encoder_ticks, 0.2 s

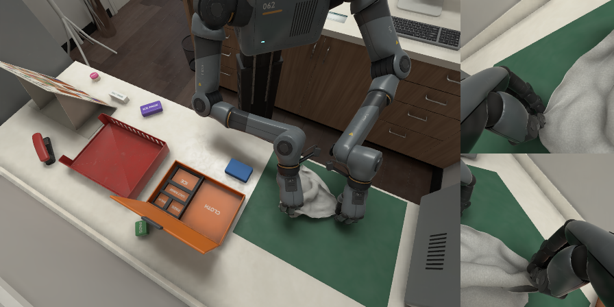R joints 22 20 -39 98 -6 -76 59, 609 -101 69, 12 0 -99, 98 -18 12, 0, tips 16 47 119, 24 52 124, 6 56 125, -13 48 121. L joints 42 30 -58 80 27 -51 44, 663 60 17, 2 -1 -100, -95 30 -2, 0, tips 19 -47 119, 25 -61 125, 6 -56 124, -13 -53 121. Torso joints 797. Base. Camera 747 -298 800, -45 5 -89, 22 97 -5
2296,2278,1606,3167,1976,1185,2714,0,16,47,119,24,52,124,6,56,125,-13,48,121,2528,2395,1393,2962,2357,1465,2544,0,19,-47,119,25,-61,125,6,-56,124,-13,-53,121,797,0,0,2048

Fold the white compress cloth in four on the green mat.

2296,2278,1605,3167,1976,1184,2715,0,21,70,106,22,34,115,6,44,119,-13,49,121,2528,2407,1396,2977,2370,1464,2530,0,22,-70,107,23,-38,116,6,-47,119,-13,-52,121,797,0,0,2048
